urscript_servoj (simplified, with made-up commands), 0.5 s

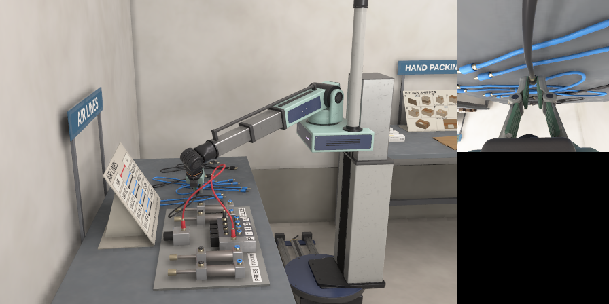R joints -35 78 160 162 -27 -103 -48, 660 297 857, -8 -60 -80, 99 -14 0, 12. Torso joints 717. Base. Camera 629 2213 1591, -5 -96 -28, -100 6 -1
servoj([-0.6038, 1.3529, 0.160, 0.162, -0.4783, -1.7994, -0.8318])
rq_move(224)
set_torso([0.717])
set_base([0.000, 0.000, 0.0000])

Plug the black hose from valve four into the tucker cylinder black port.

servoj([-0.6578, 1.4979, 0.149, 0.151, -0.2895, -1.8958, -0.6527])
rq_move(255)
